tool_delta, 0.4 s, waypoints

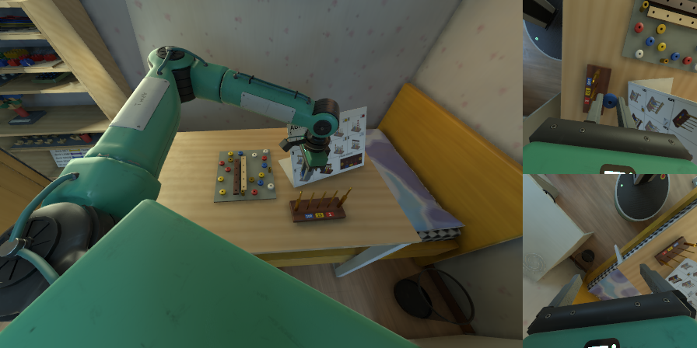R 517 196 21, 0 100 0, -89 0 45, 110. L 147 450 370, -1 100 1, -10 -1 100, 26. Base. Head 27 51. Camera 659, 0 78 63, 100 0 0

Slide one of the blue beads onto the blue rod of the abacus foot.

R500500500500500500500 L469459511501499502474 B500500500 E499500
